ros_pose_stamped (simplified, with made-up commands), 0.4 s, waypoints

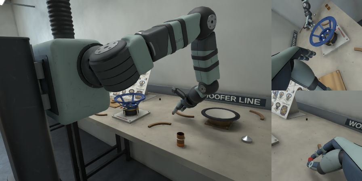R 506 -127 44, -16 62 -77, 97 26 0, 2, tips 12 27 104, 14 47 106, 5 37 58, -8 34 51. L 412 320 173, 1 0 -100, -34 94 -1, 81, tips 13 18 100, 17 -93 103, 3 -97 101, -11 -97 98. Base. Camera -172 -507 351, 70 67 -23, 68 -73 -7
right_pose: {position: {x: 0.5056, y: -0.1266, z: 0.0440}, orientation: {x: -0.573, y: -0.746, z: -0.208, w: 0.267}}
right_gripper: {position: 0.0019}
right_thumb: {thumb_x: 0.0122, thumb_y: 0.0273, thumb_z: 0.1044}
right_index: {index_x: 0.0135, index_y: 0.0468, index_z: 0.1060}
right_middle: {middle_x: 0.0054, middle_y: 0.0367, middle_z: 0.0578}
right_ring: {ring_x: -0.0083, ring_y: 0.0339, ring_z: 0.0512}
left_pose: {position: {x: 0.4116, y: 0.3200, z: 0.1729}, orientation: {x: -0.173, y: 0.985, z: -0.002, w: 0.006}}
left_gripper: {position: 0.0806}
left_thumb: {thumb_x: 0.0127, thumb_y: 0.0176, thumb_z: 0.0998}
left_index: {index_x: 0.0172, index_y: -0.0931, index_z: 0.1025}
left_middle: {middle_x: 0.0031, middle_y: -0.0969, middle_z: 0.1014}
left_ring: {ring_x: -0.0106, ring_y: -0.0971, ring_z: 0.0984}
base: {forward: 0.0000, left: 0.0000, turn_left: 0.000}

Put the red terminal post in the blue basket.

right_pose: {position: {x: 0.4821, y: -0.0714, z: 0.1079}, orientation: {x: -0.549, y: -0.757, z: -0.196, w: 0.296}}
right_gripper: {position: 0.0004}
right_thumb: {thumb_x: 0.0130, thumb_y: 0.0320, thumb_z: 0.1033}
right_index: {index_x: 0.0141, index_y: 0.0410, index_z: 0.1044}
right_middle: {middle_x: 0.0053, middle_y: 0.0367, middle_z: 0.0567}
right_ring: {ring_x: -0.0083, ring_y: 0.0349, ring_z: 0.0505}
left_pose: {position: {x: 0.4115, y: 0.3203, z: 0.1728}, orientation: {x: -0.173, y: 0.985, z: -0.003, w: 0.006}}
left_thumb: {thumb_x: 0.0122, thumb_y: 0.0171, thumb_z: 0.1000}
left_index: {index_x: 0.0181, index_y: -0.0965, index_z: 0.1002}
left_middle: {middle_x: 0.0032, middle_y: -0.0963, middle_z: 0.1010}
left_ring: {ring_x: -0.0106, ring_y: -0.0977, ring_z: 0.0981}
